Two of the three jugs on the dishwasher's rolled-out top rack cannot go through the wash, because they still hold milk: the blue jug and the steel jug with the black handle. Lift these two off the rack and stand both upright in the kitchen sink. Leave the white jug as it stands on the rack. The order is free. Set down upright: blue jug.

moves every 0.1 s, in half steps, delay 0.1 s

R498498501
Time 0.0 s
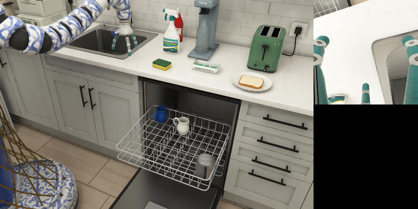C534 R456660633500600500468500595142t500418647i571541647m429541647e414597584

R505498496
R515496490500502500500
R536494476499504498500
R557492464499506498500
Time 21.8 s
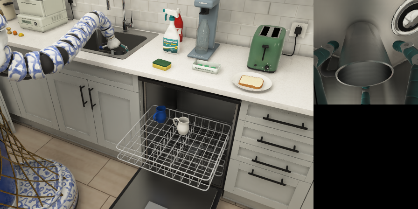C534 R437701694528595512531479593112t500436646i556532646m445532647e400626621

hold
hold
hold
R497484499
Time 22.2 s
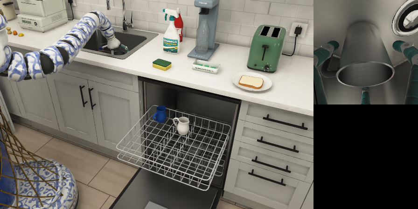C534 R437701693528595512531479593112t500436646i556532646m445532647e400627621

R495470498
R493446498
R492428496
R492414495
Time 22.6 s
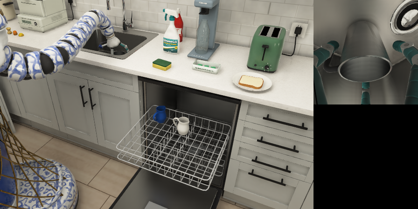C534 R436697693529595512531479593112t500436646i556532646m445532647e400625620

R495406491503500501500
R512402481510498503500
R532398465517496504500
R558398449519494506500
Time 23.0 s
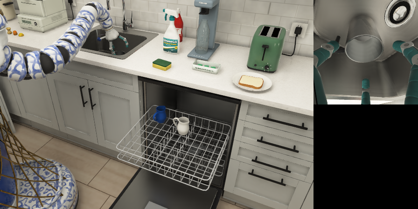C534 R436681692528595515530476592112t500436646i556532646m445532647e403618615

R578404434519494506500
R593414424519494506500
R600424418517494506500t500501500i498499500m501499500
R606430413517494506500t500505501i494496501m506497501
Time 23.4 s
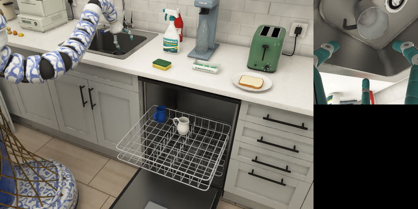C534 R448666682524593527528467590112t500436646i556532646m445532647e413618601

R609438408515494505500t500502500i498499500m501499500
R609448404515496505500t500504500i495497500m505497500
R608458402515496505500t500498500i501500500m499500500
R606462396515496505500t500499500
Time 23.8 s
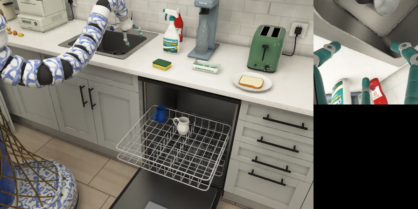C534 R463657670521592534527461588105t500439647i552530647m448530647e422619591

R602468391512494504500t500499500i501501500m499501500
R596470385512494504500t500501500
R589474383510494503500m499501500
R582476377510494503500t500505500i495497500m504497500e570512401
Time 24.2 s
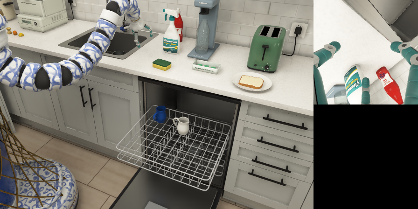C534 R482651651517589543525454585105t500439647i552530647m448530647e437623575

R574476372510494503500t500501500i500499500m499500500e569502387
R565480367508494504500t500504500i495497500m505497500e564496375
R559482362508496504500t500501500i501500500m500500499e557492368
R554488360506496504500t500503500i495497500m505497500e552492365
